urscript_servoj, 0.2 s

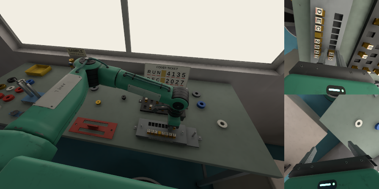R joints 99 91 -83 110 -85 106 -124, 429 -549 231, -1 -1 -100, 58 81 -1, 110. L joints 87 8 -100 105 84 -80 7, 442 -83 39, 0 -1 -100, 100 -1 0, 30. Torso joints 626. Base. Camera 134 11 568, 69 12 -72, 17 -99 0
servoj([1.7323, 1.5816, -1.4442, 1.9235, -1.4767, 1.8457, -2.1648]) # right
rq_move(0) # right
servoj([1.5111, 0.1405, -1.7397, 1.8301, 1.4656, -1.4011, 0.1201]) # left
rq_move(185) # left
set_torso([0.626])
set_base([0.000, 0.000, 0.0000])

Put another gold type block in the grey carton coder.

servoj([1.5309, 0.1438, -1.7167, 1.8374, 1.4902, -1.4216, 0.1191]) # left
set_base([0.000, 0.000, -0.0003])
